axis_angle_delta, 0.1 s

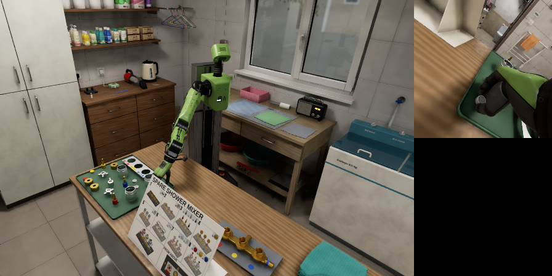R 574 -617 843, 0 0 -100, 31 -95 0, 20, tips 15 27 124, 24 61 126, 6 64 125, -10 40 66. Base. Camera 1718 -984 1775, -77 43 -47, 47 88 3

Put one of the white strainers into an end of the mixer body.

position: 0.0 0.0 0.0; gripper: 0.3; thumb: 0.1 1.2 -0.3; index: -0.1 -0.3 -0.2; middle: 0.0 -0.5 -0.2; ring: 0.0 0.0 -0.3
base: 0.0 0.0 0.0
